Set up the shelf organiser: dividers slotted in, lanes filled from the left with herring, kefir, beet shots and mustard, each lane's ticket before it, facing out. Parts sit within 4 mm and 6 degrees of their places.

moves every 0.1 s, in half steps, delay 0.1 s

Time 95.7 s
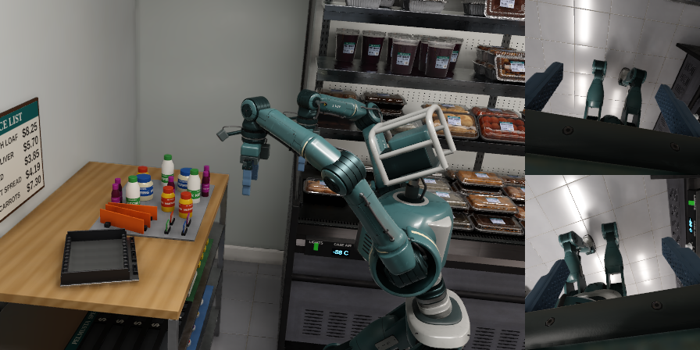C521 R545651670501600500515500599110e604616713 L503642592500600500515500599110e558611546

hold
R500496500 L500496500
R500490500e500490500 L500490500e500490500
R500478500e500476500 L500478500e500476500
R500468500e500464500 L500468500e499464498
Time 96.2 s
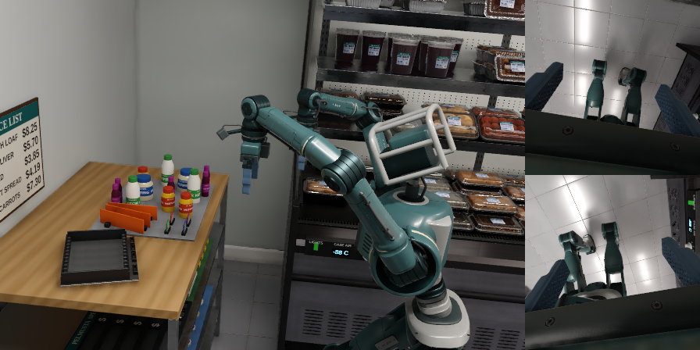C521 R545649670501600500515500599110e604615713 L503641592500600500515500599110e558610546

R500458500e500458500 L500458500e500458500
R500448500e499454498 L500450500e500456504
R500446500e498454496 L500446500e501456506
R500452500e499456498 L500452500e499458503
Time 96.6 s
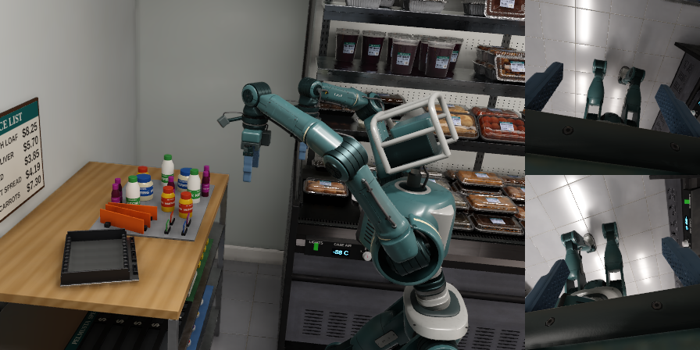C521 R545640670501600500515500599110e604607712 L503631592500600500515500599110e558602547

R500458500e500458500 L500456500e500458500
R500458500e500458500 L500458500e500458500
R500460500e500458500 L500458500e500458500
R500458500e500458500 L500458500e500458500
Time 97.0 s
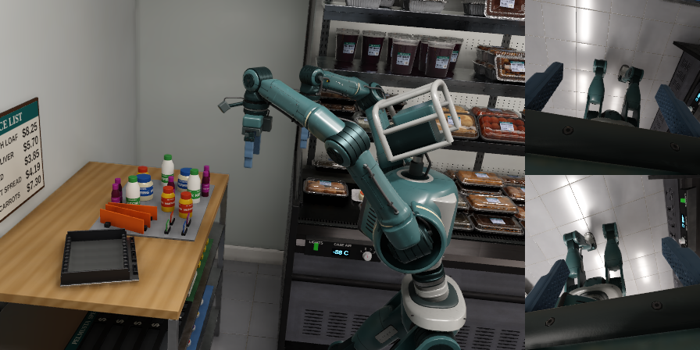C521 R545631670501600500515500599110e604598712 L503622592500600500515500599110e558593547

R500458500e500458500 L500460500e499458498
R500456500e500458500 L500458500e500458500
R500460500e500458500 L500458500e500458500
R500458500e500458500 L500458500e500458500
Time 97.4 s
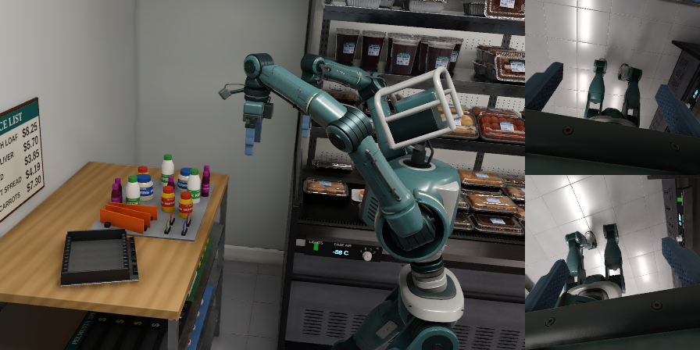C521 R545622670501600500515500599110e604589712 L503613592500600500515500599110e558585547

R500460500e501458502 L500460500e499458498
R500456500e500458500 L500458500e500458500
R500458500e500458500 L500458500e500458500
R500460500e500458500 L500460500e500458500
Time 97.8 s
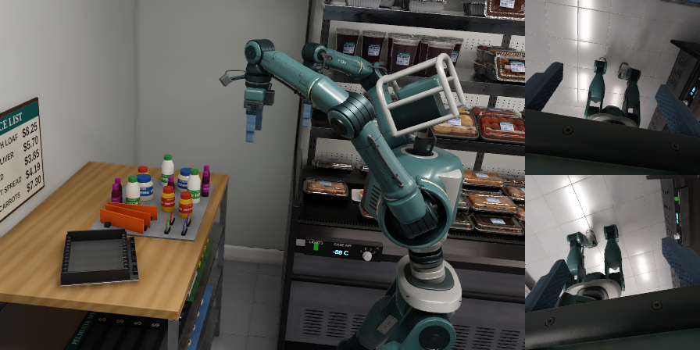C521 R545613670501600500515500599110e604580712 L503604592500600500515500599110e558576547

R500462500e501458502 L500460500e499458498
R500458500e500458500 L500458500e500458500
R500458500e498458501 L500458500e500458500
R500462500e499460503 L500462500e499458498
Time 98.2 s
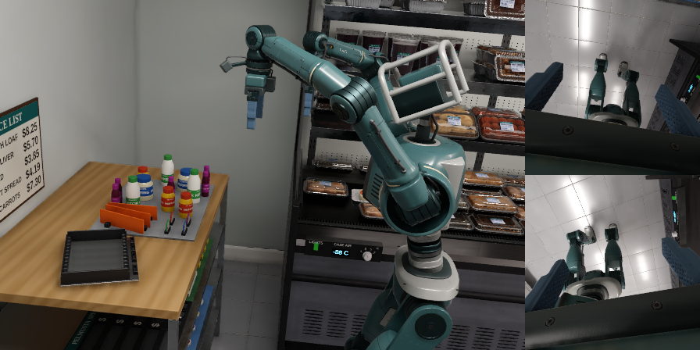C521 R545604670501600500515500599110e604572712 L503596592500600500515500599110e558567547

R500470500e500460504 L500470500e499458494
R500480500e502472504 L500482500e500470496
L500492500
hold
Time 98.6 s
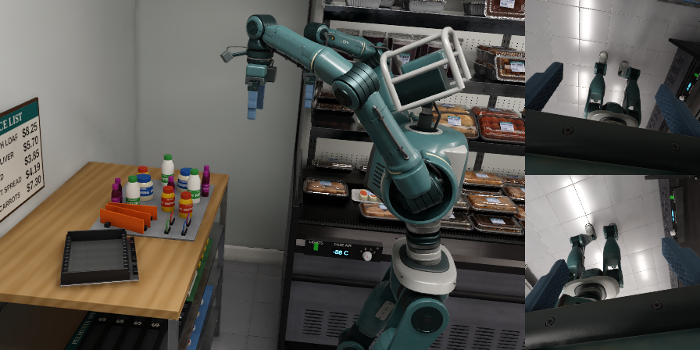C521 R546599670501600500515500599110e604564713 L503591592500600500515500599110e558559546

hold
hold
hold
B503500502
B511499509
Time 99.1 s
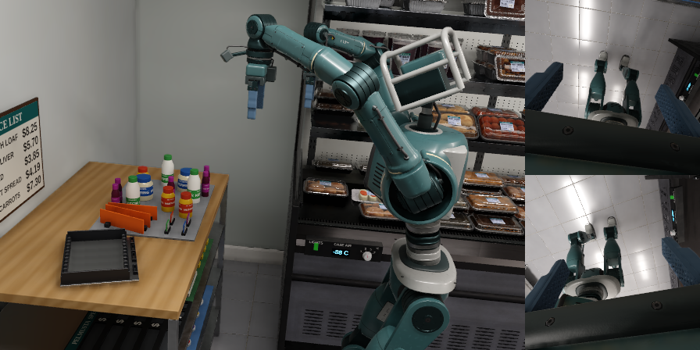C521 R545599670501600500515500599110e603564713 L503590592500600500515500599110e558559546

B523498518
B535497526
B545496534
R496502500 B554495541
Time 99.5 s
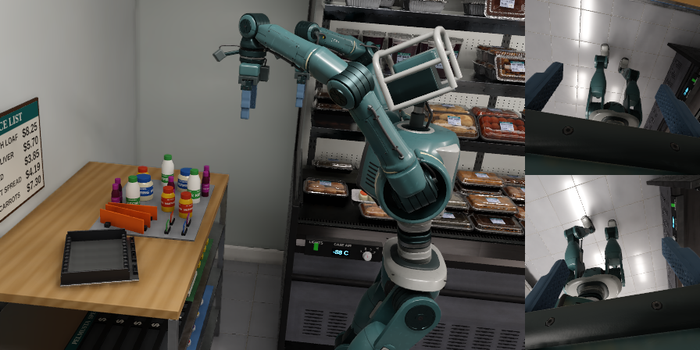C521 R532599668501600500510500600110e583564714 L494590587500600500510500600110e549559544

B561495546
B566495550
B569496553
B569496554
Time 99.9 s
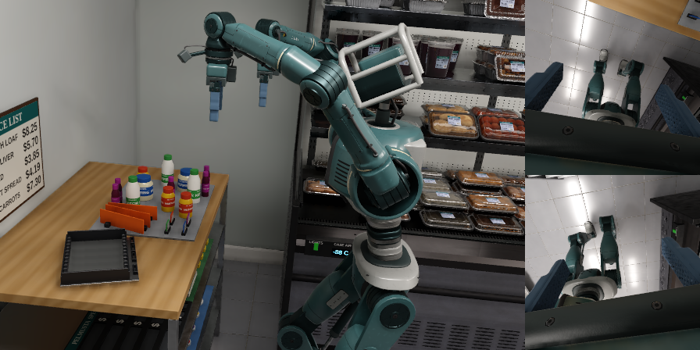C521 R499599660501600500496500600110e542564712 L472590575500600500496500600110e532559539

B568496552
B565496550
B559496545
B552496540
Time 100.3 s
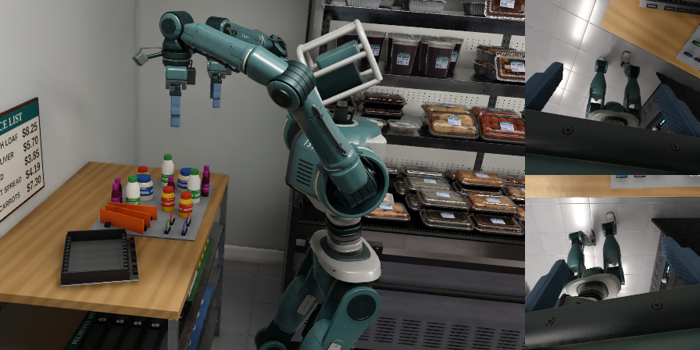C521 R468599647501600500483500599110e510564706 L453590559500600500483500599110e519559534

B543496533
B533497526
B522498517
B511499508
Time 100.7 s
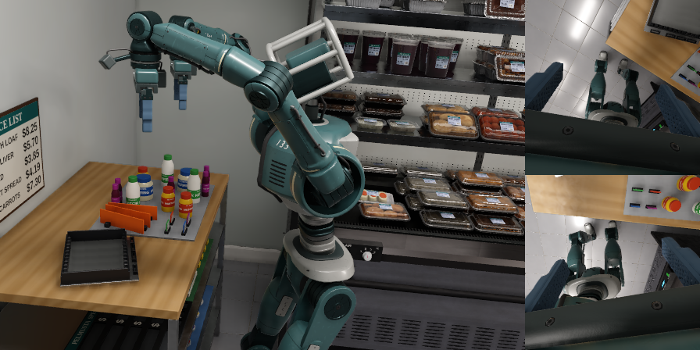C521 R446599635501600501473500596110e482564698 L439591546501600500473500596110e509559527

hold
hold
hold
hold
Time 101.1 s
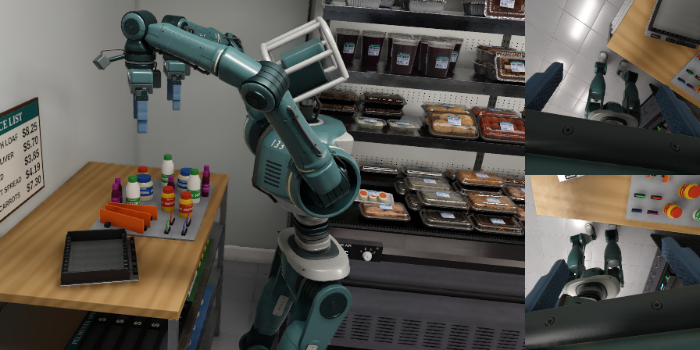C521 R443599633501600501472500596110e478564696 L438590544500600500472500596110e507559526

hold
hold
hold
E499500
E486504
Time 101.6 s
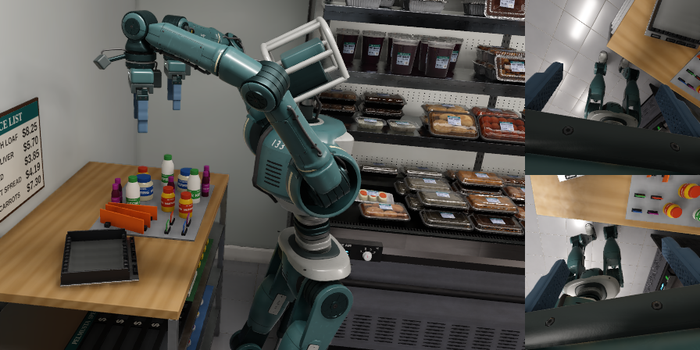C521 R443599633501600500472500596110e478564697 L438590544500600500472500596110e507559526

E460510
E434517
E421520
E432517
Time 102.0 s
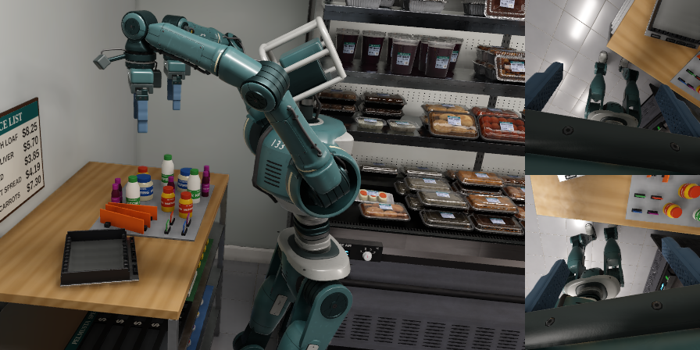C521 R443599633501600501472500596110e478564697 L438590544500600500472500596110e507559526

hold
hold
hold
hold
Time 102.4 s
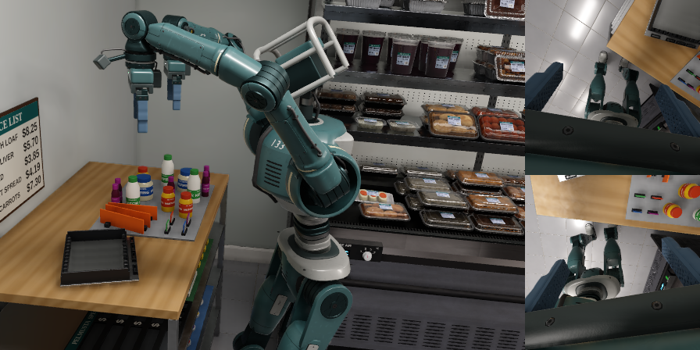C521 R443599633501600501472500596110e478564697 L438590544500600500472500596110e507559526

hold
hold
hold
R488524507500502500460
R474550516501506502460e480530520
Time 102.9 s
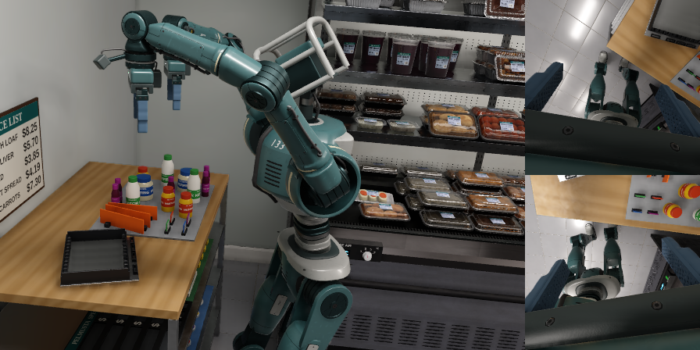C521 R443599633501600500472500596110e478564697 L438590544500600500472500596110e507559526

R462574525501512502460e473544530
R460586524500516504460
R462594523500522504460
R464594522500526506460e476550528
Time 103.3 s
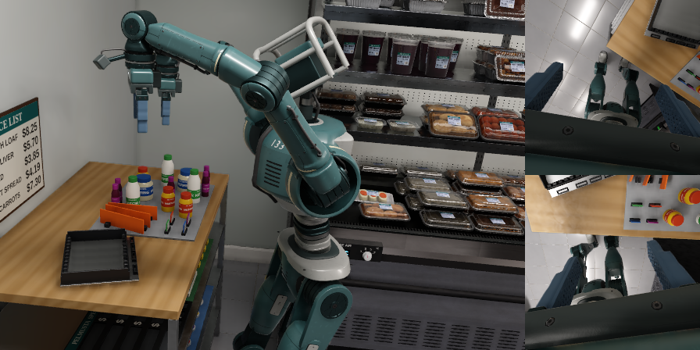C521 R436615638499600501481499598074e473571701 L438590544500600500472500596110e507559526

R462594523500528506460e478550526
R460596524500528506463
R460596526500530506500e480550520
R462594525499532509500
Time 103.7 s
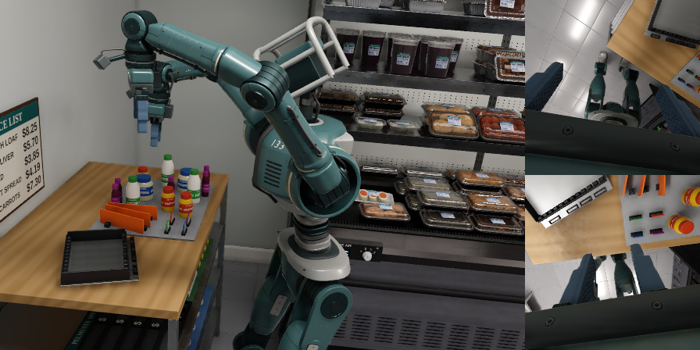C521 R428635643495600502501498600038e469581706 L438590544500600500472500596110e507559526

R462594523499532509500e480554516
R462594523500528506500e480550510
R460594524500526506500e481548507
R460594524500526506500e483548506
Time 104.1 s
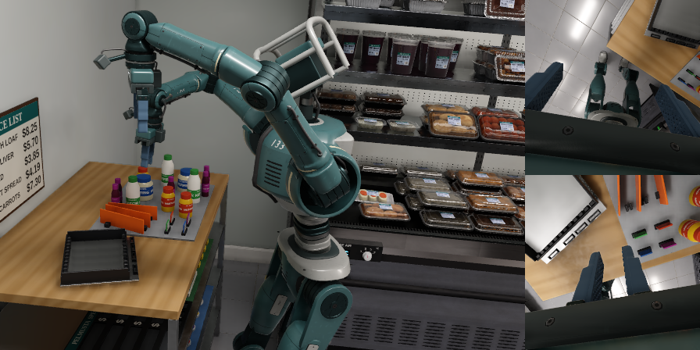C521 R420655648491599504522498597024e465592710 L438590544500600500472500596110e507559526

R462592523500522504500e481548501
R464588522500516504500e484538497
R468576518500510504500e486532497
R476560515e489534500
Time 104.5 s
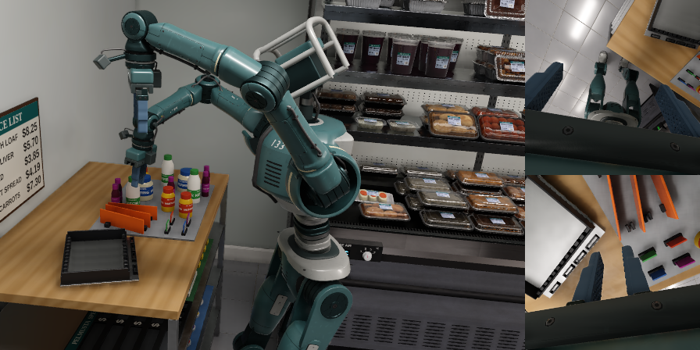C521 R412676653488599506537499593024e460602710 L438590544500600500472500596110e507559526

R486532509500502500500e494526502
R495512504
hold
hold
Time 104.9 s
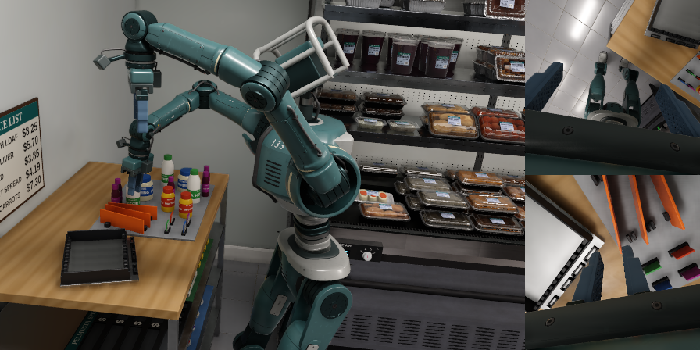C521 R410680654488599506538499593024e459606710 L438590544500600500472500596110e507559526

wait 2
R486520508
R470542516
R455566523
R450580527
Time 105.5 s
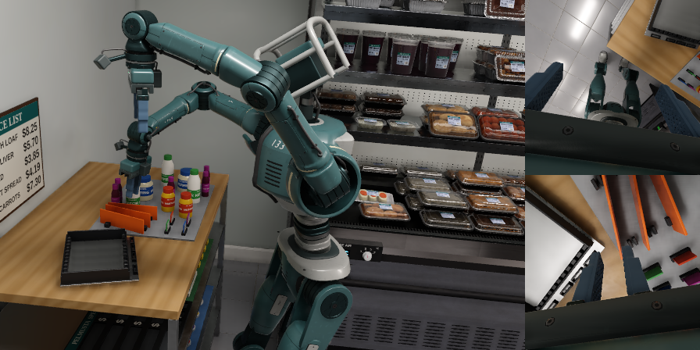C521 R407684656488599506537499593024e458607709 L438590544500600500472500596110e507559526

R458586524
R470582516
R484570508
R494554502501500502476e487516483
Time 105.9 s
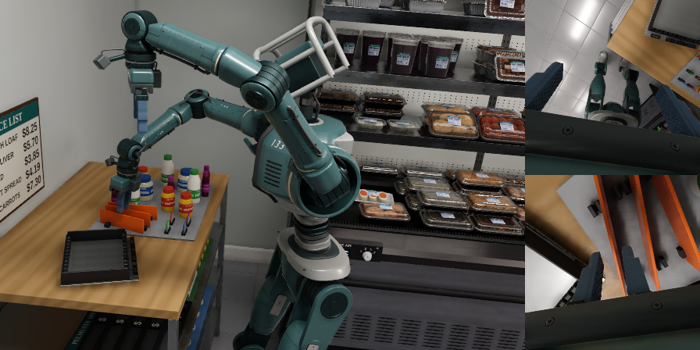C521 R399701661488599506537499593024e454614705 L438590544500600500472500596110e507559526

R500530500
R501512497
hold
R500502500
